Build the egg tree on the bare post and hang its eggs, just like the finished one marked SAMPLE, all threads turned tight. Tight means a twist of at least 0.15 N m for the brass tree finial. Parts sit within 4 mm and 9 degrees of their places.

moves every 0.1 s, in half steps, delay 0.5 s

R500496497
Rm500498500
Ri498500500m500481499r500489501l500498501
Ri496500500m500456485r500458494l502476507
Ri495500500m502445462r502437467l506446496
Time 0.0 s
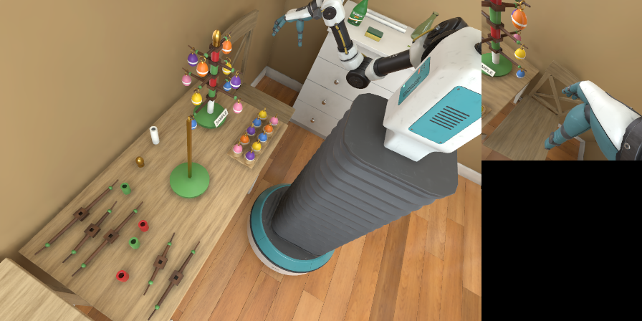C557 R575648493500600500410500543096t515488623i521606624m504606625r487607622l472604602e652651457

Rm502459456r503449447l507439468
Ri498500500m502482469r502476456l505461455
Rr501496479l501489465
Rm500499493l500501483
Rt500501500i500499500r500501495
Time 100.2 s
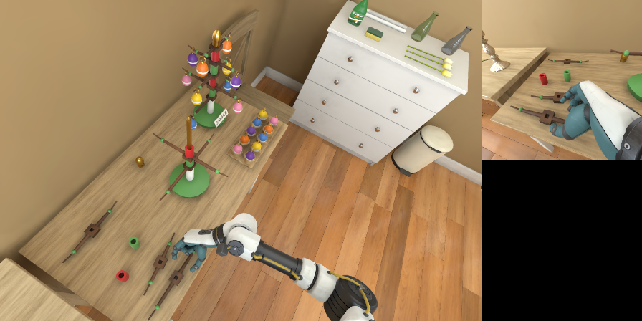C557 R493710281467574442413500549033t515514625i515580625m506544574r490540566l478539560e595661252

R484536466
R485534468
R489526475
R494516484
R496506493
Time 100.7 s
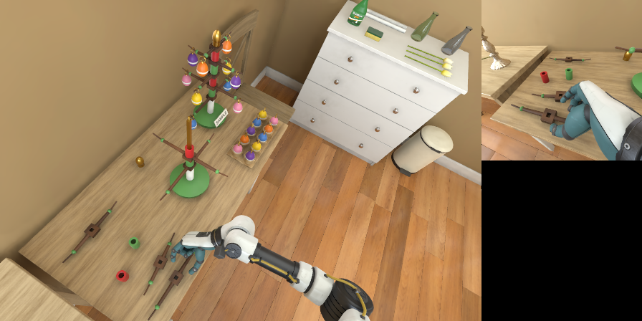C557 R492713279468574441413501548033t515514625i515580625m506544574r490540566l478539560e593664250

hold
hold
hold
Rt500505500i500495500
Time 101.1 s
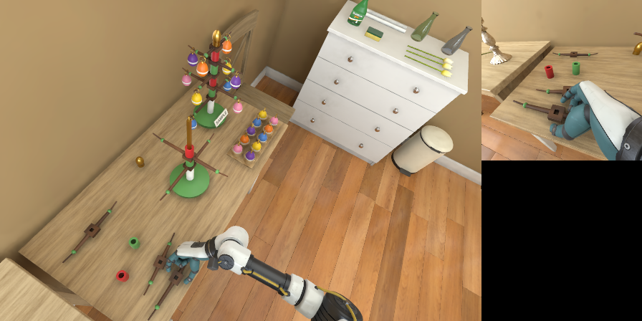C557 R488720273468574441412501548033t515514625i515580625m506544574r490540566l478539560e589672243

hold
Rt500505500i500495500
Rt500504500i500495500
Rt500504500i500495500
Rt500504500i500495500
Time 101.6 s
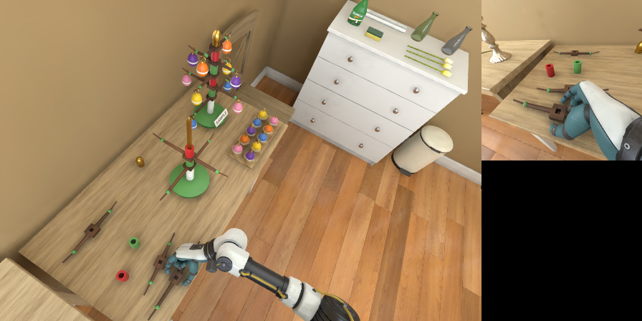C557 R488721273468574441413501548032t515515625i515579625m506544574r490540566l478539560e589672242

Rt500505500i500495500
Rt500505500i500495500
Rt500501500i500499500
Rt500504499i501495499m500500499r500500499l501500499
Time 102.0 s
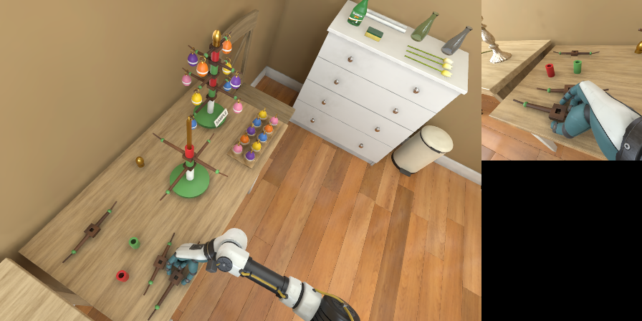C557 R488721273468574441413501548024t515520625i515573625m506544574r490540566l478539560e589672242

Rt500509498i501491498m500500497r500500497l501500497
Rt500512497i501488497
R500490497m500500497r500500497l501500497
R500478497t501512497i501487497m500500497r500500497l501501497
R500458500m500500497
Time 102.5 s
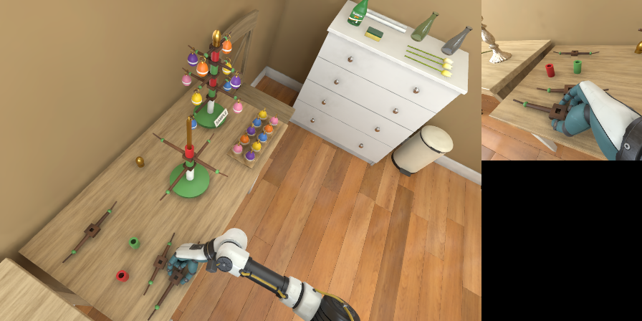C557 R488721273468574441413501548019t515523625i515570626m506544574r490540566l478539560e589672242

R500434503m500500497r500500497l500500498
R500412516m500500497r500500497l500500498
R501402531500498500500
R501400547m500500497r500501498l500501498
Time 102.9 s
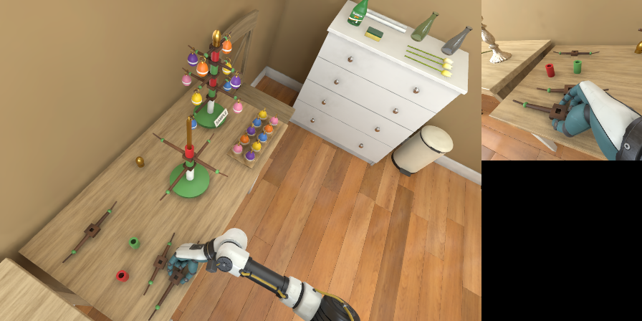C557 R488720273468575441412501548017t515524624i515568625m506544571r490540563l479539556e590672243

R502400557500498500500
R504402558m500500497r500501498
R506400558500498500500
R508398557m500501498r500501499l500501499
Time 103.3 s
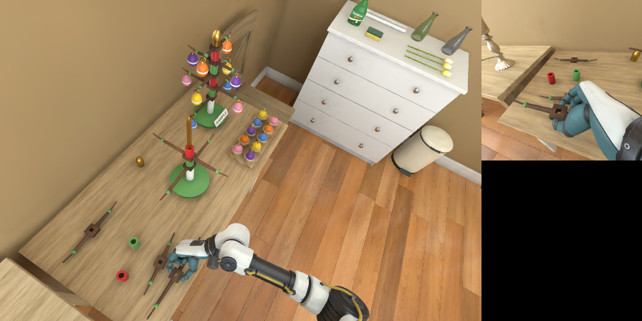C557 R488707275468575442412501548017t515524624i515568625m506544567r490540559l479539554e594662251

R507398556500498500500
R507398553
R510396550499496501500r499501499
R510396550
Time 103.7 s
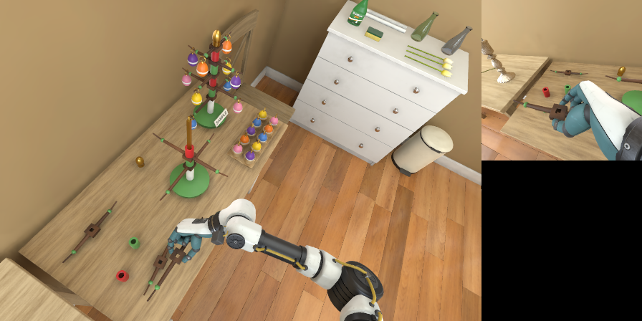C557 R489687287469575441412501547017t515524624i515568625m506544564r490541557l479540552e595647263

R508396549
R508396549
R508396549
R508396549500502500500
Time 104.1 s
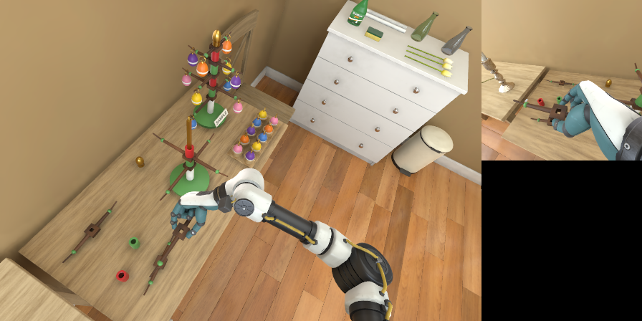C557 R491670297470575441411501546017t515524624i515568625m506545562r490541557l478541551e593638268

R507396550
R507400550501504499500
R504408544
R505424533
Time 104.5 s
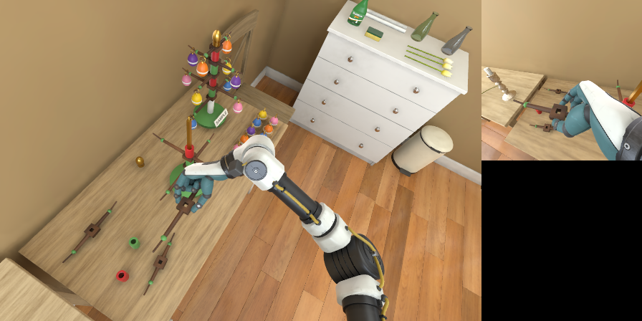C557 R493649308470574440411501545017t515524624i515568625m506545562r490542556l478541551e585634272

R503446519
R502468509
R501486501500502500500
R501494499
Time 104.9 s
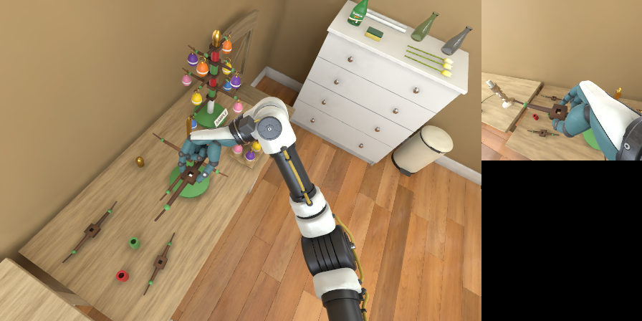C557 R495627320469574441412501547017t515524624i515568625m506545562r490542556l478541551e564628276

hold
hold
hold
hold
